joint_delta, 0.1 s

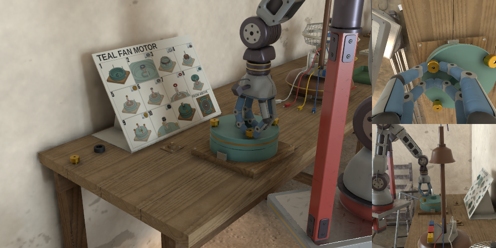R joints -34 4 140 0 36 5, 583 179 106, 0 0 -100, 87 49 0, 17, tips 18 -17 146, 18 16 146, -18 5 142, -18 -5 142. Torso joints 298. Base. Camera -348 608 530, 90 -23 -38, -26 -97 0

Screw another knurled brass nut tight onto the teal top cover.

R493488513504494808485t501523489i499470485m500483491r500517491 B500500500
